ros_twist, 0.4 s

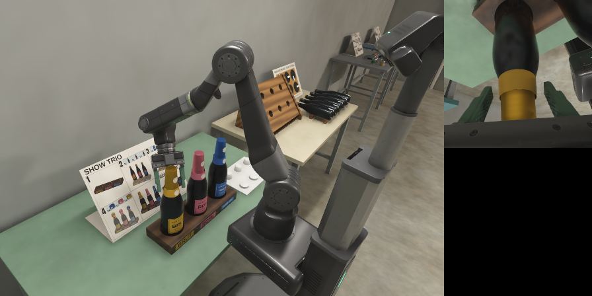R 365 230 959, -55 23 -81, -39 -92 0, 76. Base. Camera -273 687 1609, 57 -63 -52, -70 -71 9

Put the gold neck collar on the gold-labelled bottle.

twist: {linear: {x: -0.003, y: -0.003, z: 0.105}, angular: {x: -0.04, y: -0.10, z: 0.06}}
gripper: {position: 0.110}
cmd_vel: {linear: {x: 0.000, y: 0.000}, angular: {z: 0.000}}
